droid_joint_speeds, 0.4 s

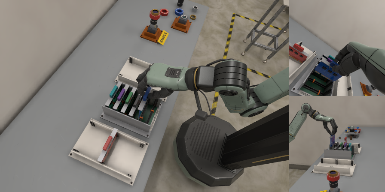R joints -43 16 125 -30 -94 23, 550 303 202, 29 2 -96, 95 8 29, 8, tips 19 44 149, 27 71 149, 5 71 149, -16 67 145. Torso joints 661. Camera 470 584 698, 15 -47 -87, -89 -46 9

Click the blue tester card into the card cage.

[-0.03, -0.20, -0.08, -0.06, 0.31, 0.16, 1.00, 0.000, 0.000, 0.000, 0.000, 0.000, 0.000, 0.000, 0.000, 0.000, 0.000, 0.000, 0.000, 0.000]
